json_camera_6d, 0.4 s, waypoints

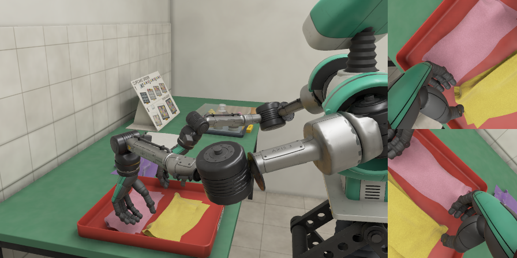R -65 181 1149, 14 96 24, -98 10 17, 41, tips 15 19 124, 21 75 125, 4 75 125, -13 76 122, -27 78 110. L -138 234 971, 55 83 10, 75 -43 -50, 41, tips 15 -19 124, 21 -75 125, 4 -75 125, -12 -76 122, -28 -78 110. Base. Camera 585, 2 -95 -30
{"right": {"position": [-0.065, 0.181, 1.149], "rotation": [-0.141, 0.259, -0.956, -0.980, 0.103, 0.172], "gripper": 0.041, "thumb": [0.015, 0.019, 0.124], "index": [0.021, 0.075, 0.125], "middle": [0.004, 0.075, 0.125], "ring": [-0.013, 0.076, 0.122], "little": [-0.027, 0.078, 0.110]}, "left": {"position": [-0.138, 0.234, 0.971], "rotation": [0.371, -0.354, 0.858, 0.747, -0.435, -0.503], "gripper": 0.041, "thumb": [0.015, -0.019, 0.124], "index": [0.021, -0.075, 0.125], "middle": [0.004, -0.075, 0.125], "ring": [-0.012, -0.076, 0.122], "little": [-0.028, -0.078, 0.110]}, "base": [0.000, 0.000, 0.000]}

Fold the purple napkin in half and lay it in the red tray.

{"right": {"position": [-0.089, 0.169, 1.152], "rotation": [-0.131, 0.271, -0.954, -0.989, 0.030, 0.144], "gripper": 0.077, "thumb": [0.015, 0.001, 0.124], "index": [0.021, 0.093, 0.125], "middle": [0.004, 0.093, 0.126], "ring": [-0.013, 0.093, 0.122], "little": [-0.027, 0.092, 0.108]}, "left": {"position": [-0.162, 0.224, 0.975], "rotation": [0.372, -0.330, 0.868, 0.851, -0.252, -0.461], "gripper": 0.077, "thumb": [0.015, -0.001, 0.124], "index": [0.021, -0.093, 0.125], "middle": [0.004, -0.093, 0.125], "ring": [-0.012, -0.093, 0.122], "little": [-0.027, -0.093, 0.107]}, "base": [0.000, 0.000, 0.000]}
